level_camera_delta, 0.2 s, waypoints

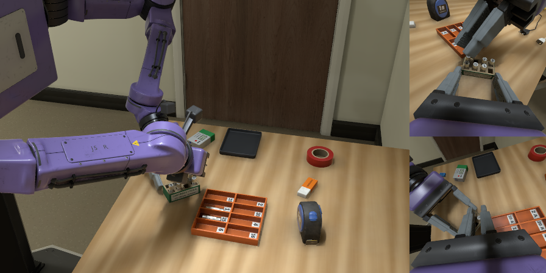R -30 618 819, 23 70 67, 95 0 -32, 17. L -73 664 841, 37 54 -75, -90 0 -44, 72. Camera 1486, -1 55 83, 100 1 0

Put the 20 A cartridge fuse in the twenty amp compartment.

R499514499500501500500 L500500500500500501490
